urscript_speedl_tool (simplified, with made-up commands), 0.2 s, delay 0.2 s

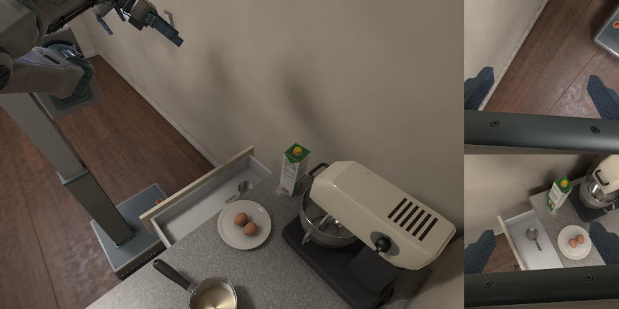R -167 295 714, 69 73 4, 27 -21 -94, 110. L -623 513 1409, 26 96 10, -37 19 -91, 110. Camera 1053, -3 74 68, 100 4 0

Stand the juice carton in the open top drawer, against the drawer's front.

right: speedl(in_tool([0.086, -0.044, 0.220, 0.70, -0.41, -0.16]), a=5)
right: rq_move(0)
left: speedl(in_tool([0.006, -0.004, 0.003, 0.00, 0.00, 0.00]), a=5)
left: rq_move(0)
